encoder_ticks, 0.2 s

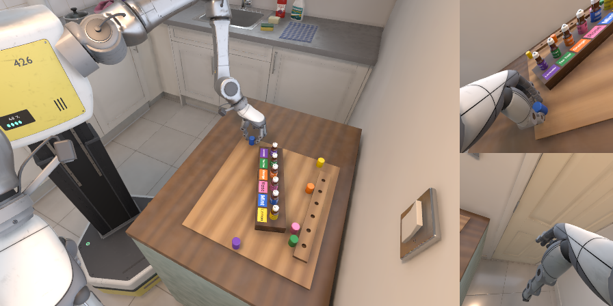R joints 81 37 -47 92 -126 97 -120, 661 -26 327, 0 0 -100, 100 0 0, 104, tips 9 -10 133, 25 112 135, 7 113 135, -11 113 131. L joints 51 109 -118 122 -13 -35 137, 365 589 36, 0 0 -100, -84 -55 0, 19, tips 15 -30 134, 26 -66 135, 7 -64 136, -11 -43 72. Torso joints 812. Base. Camera 843 67 699, -52 44 -73, 64 77 0
2970,2474,1509,3097,614,3153,683,104,9,-10,133,25,112,135,7,113,135,-11,113,131,2627,3291,703,3432,1897,1645,3609,19,15,-30,134,26,-66,135,7,-64,136,-11,-43,72,812,0,0,2048

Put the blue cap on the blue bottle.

2970,2474,1509,3097,614,3153,683,104,9,-10,133,25,112,135,7,113,135,-11,113,131,2627,3290,703,3432,1897,1645,3609,2,16,-43,131,25,-59,134,7,-62,134,-11,-43,69,812,0,0,2048
